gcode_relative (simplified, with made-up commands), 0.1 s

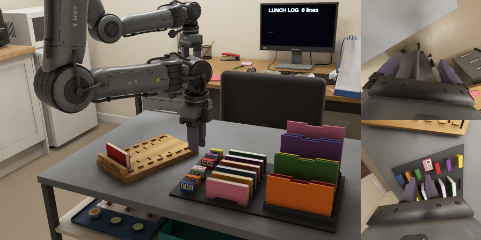R 313 -167 951, 0 1 -100, 85 53 0, 25. L 555 350 1048, 0 0 -100, 0 100 0, 94. Base. Camera -128 -1056 1410, 38 85 -36, 91 -42 -4

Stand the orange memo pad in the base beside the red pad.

T1 G91 G1 X17.8 Y-14.8 Z-0.7 A-0.2 B0.0 C1.6 S25.2
